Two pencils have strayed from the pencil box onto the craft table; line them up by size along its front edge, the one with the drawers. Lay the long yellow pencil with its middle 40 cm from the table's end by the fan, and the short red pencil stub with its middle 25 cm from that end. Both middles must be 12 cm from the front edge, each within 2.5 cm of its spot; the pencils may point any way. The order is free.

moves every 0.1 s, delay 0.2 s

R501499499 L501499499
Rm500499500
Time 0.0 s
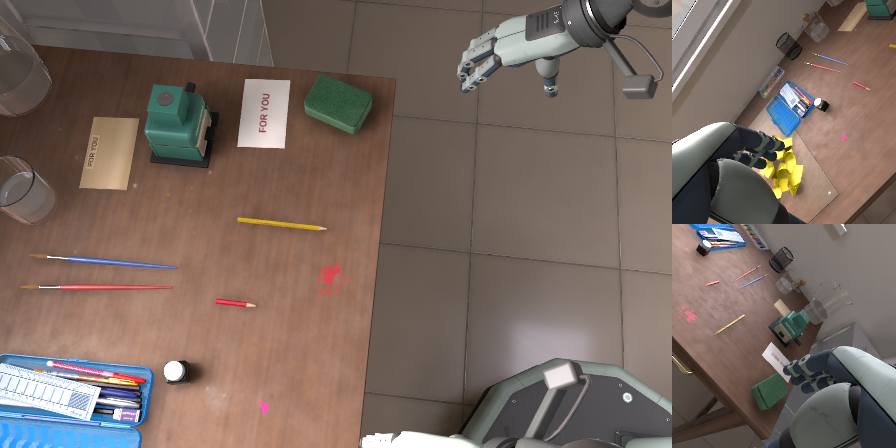C570 R551659352499600501401499512081t513490603i518589604m503590605r489590602e594573301 L520657250500600500599500489081t513510603i518411604m503411605r489410602e565581190

Ri498500500m500484499r500491501
Ri496500500m500463488r500464495
Ri496500500m501453468r502447473
Ri497500500m502465463r502458456
Rm501485474r502482464
Rr501496482
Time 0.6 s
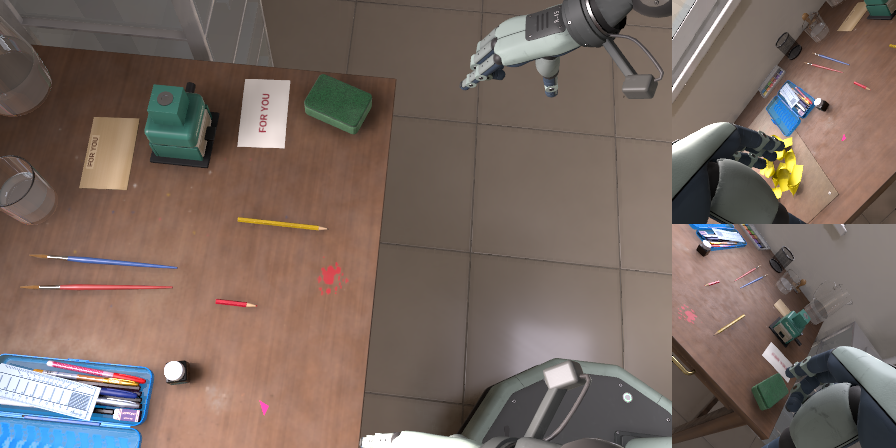C570 R551659352499600500401499512062t513490603i514589604m504540577r491536577e594573301 L520657250500600500599500489081t513510603i518411604m503411605r489410602e565581190

Rm500499495r500499494
Rm500500496r500500495
R496500497500498500500t500503501i500497501e493503501
R488501495501494501500t500507501i500493501e484506501
R479503493501491501500t500509499i500491498e479509503
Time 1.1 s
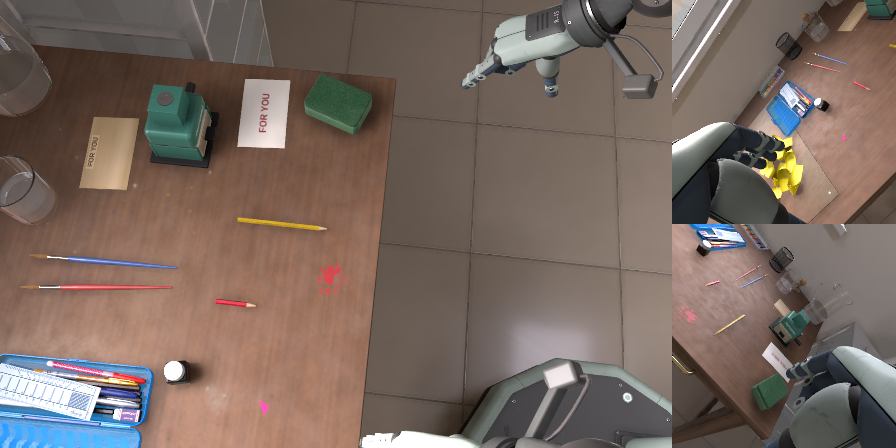C570 R551659352499600500401499511060t513490603i513588604m505537563r491534556e594574301 L520656250500600500599500489081t513510603i518411604m503411605r489410602e565581190

R471505492501489500500t500510494i500490493
R464509490501488500500t500511489i500491489
R457512487501486501500t500511488i500491489
R453516486501485501500t500510491i500491493
R452518486501484501500t501510496i501491497
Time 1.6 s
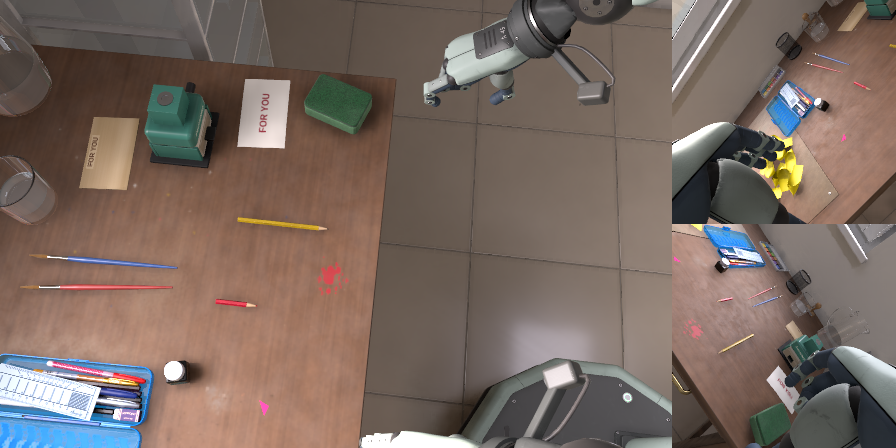C570 R534663348499600502400499490034t513507595i513571594m505537563r491534555e583579304 L520657250500600500599500489081t513510603i518411604m503411605r489410602e565581190

R453521486501484502500t501510499i501490500
R455523486502483502500t501510500i501492500
R457525487502483501500
R457527487502482501500t500501500i500499500
R460530488501482502500t500500498i501493497m500500498r500500499
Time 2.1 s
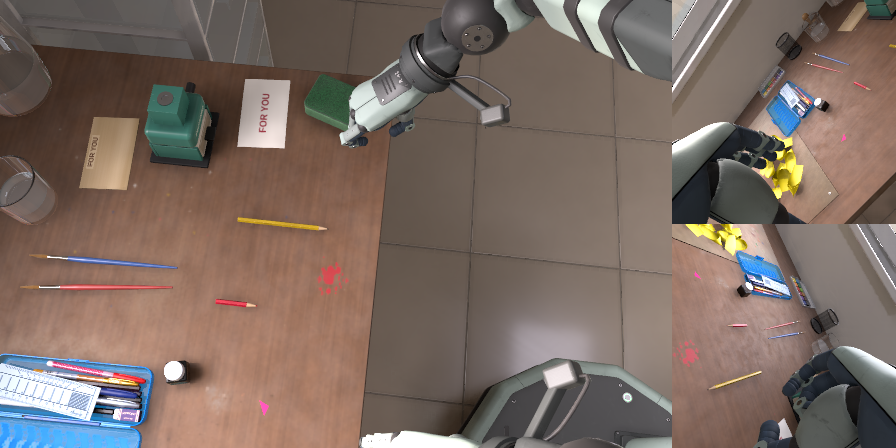C570 R509675341497600504408499461013t514522591i514558592m505537563r491534555e569592312 L520657250500600500599500489081t513510603i518411604m503411605r489410602e565581190

R462534489501483502500t500496500i500498500m501500500r500500501
R465537490501483501500t500499500r500500501
R468540491502483501500t500502500i500499500m500500501
R473542492502485502500t501511497i502490496m500500498r500500498
R478544492501486502500t500501500i500500501m499500500r500500499
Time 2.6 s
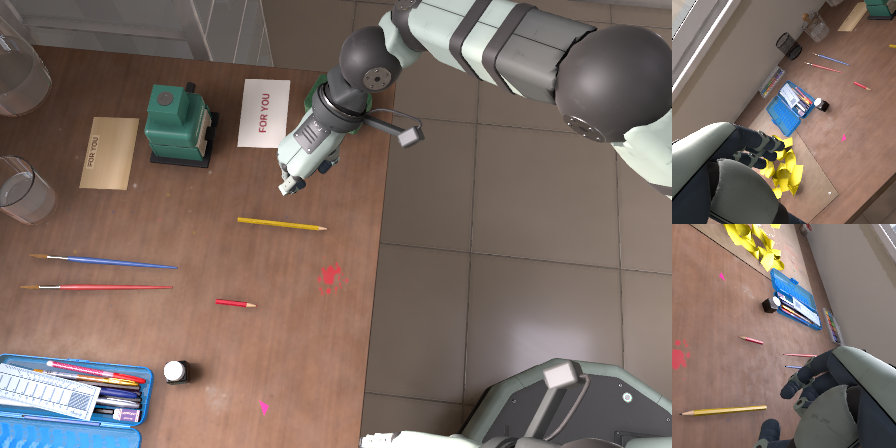C570 R488694336495600505425500434013t514521590i514555591m506536562r491534556e557617322 L520657250500600500599500489081t513510603i518411604m503411605r489410602e565581190

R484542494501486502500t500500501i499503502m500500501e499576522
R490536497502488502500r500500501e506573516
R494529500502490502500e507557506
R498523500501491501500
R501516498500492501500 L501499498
